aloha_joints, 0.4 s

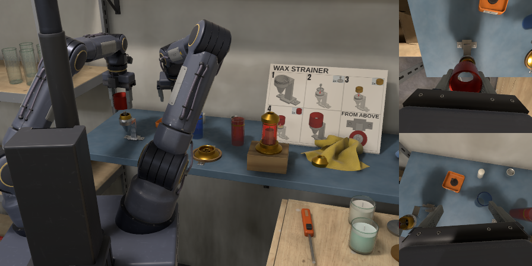R joints 13 17 25 99 135 -45 34, 548 -228 176, 51 -2 -86, -4 -100 0, 110. L joints -55 54 -50 63 19 82 170, 523 -20 166, 1 0 -100, -41 -91 -1, 58. Torso joints 515. Base. Camera -870 -295 681, 91 -1 -42, -2 -100 -3
[-0.965, 0.948, -0.874, 1.097, 0.336, 1.434, 2.965, 0.53, 0.220, 0.289, 0.437, 1.727, 2.348, -0.788, 0.590, 1.00, 0.515, 0.000, 0.000, 0.000]

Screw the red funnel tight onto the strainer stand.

[-0.943, 1.000, -0.852, 1.128, 0.363, 1.365, 2.972, 0.44, 0.266, 0.272, 0.399, 1.710, 2.343, -0.770, 0.600, 1.00, 0.515, 0.000, 0.000, 0.000]
